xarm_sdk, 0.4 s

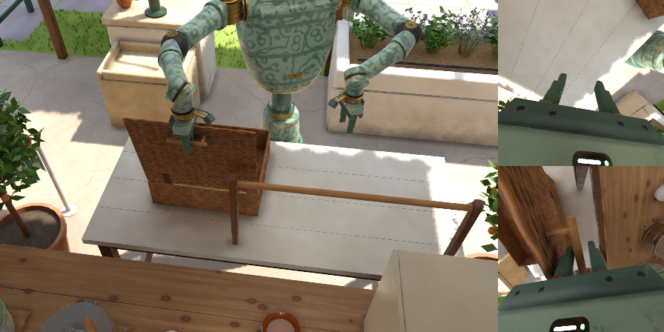R 527 -500 458, 4 1 -100, 92 -39 3, 27. L 446 93 335, 0 -1 -100, -100 -1 0, 54. Base. Camera 1574 -593 1474, -66 18 -73, 27 96 0
right.set_servo_cartesian([526.9, -500.4, 457.8, 178.4, -1.3, 67.3])
right.set_gripper_position(209)
left.set_servo_cartesian([446.4, 92.9, 335.0, 179.9, -0.7, -89.6])
left.set_gripper_position(415)
base.move(0.0, 0.0, 0.0)

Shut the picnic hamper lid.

right.set_servo_cartesian([524.7, -499.9, 457.1, 178.3, -1.0, 67.3])
right.set_gripper_position(163)
base.move(-0.1, -0.1, 0.0)
